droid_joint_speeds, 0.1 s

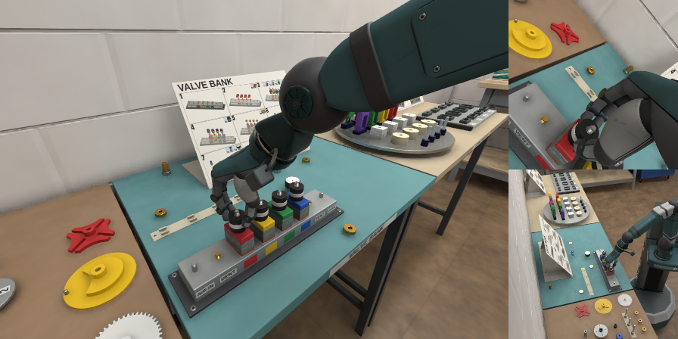R joints 52 0 118 24 0, 367 -372 102, 0 -1 -100, 62 -79 1, 22, tips 15 27 124, 24 63 125, 7 63 125. Torso joints 472. Base. Camera 399 -56 360, -17 -86 -47, -98 21 -2

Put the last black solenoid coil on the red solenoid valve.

[0.00, 0.00, 0.00, 0.00, 0.00, 0.93, -0.006, -0.055, 0.014, 0.008, 0.021, 0.007, 0.001, 0.024, 0.011, 0.000, 0.000, 0.000, 0.00]
